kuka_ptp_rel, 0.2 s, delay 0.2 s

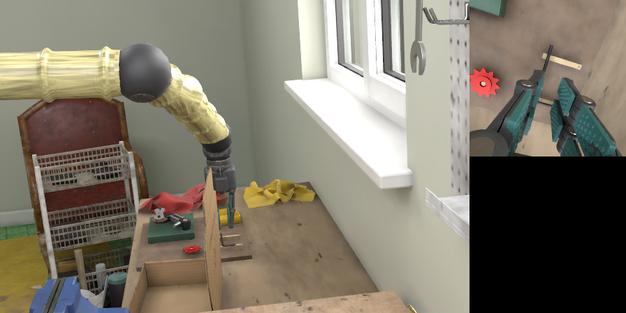R joints 89 35 61 82 -87 -61 -16, 830 -221 84, 0 0 -100, 88 -47 0, 20. Torso joints 806. Base. Camera -85 -1774 720, 51 82 -25, 83 -54 -9

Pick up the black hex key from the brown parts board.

PTP_REL {A1 -1.02, A2 -0.47, A3 -0.40, A4 -0.61, A5 -0.83, A6 1.03, A7 0.39}
GRIP(17.7)
SET_torso({t1 0.9})
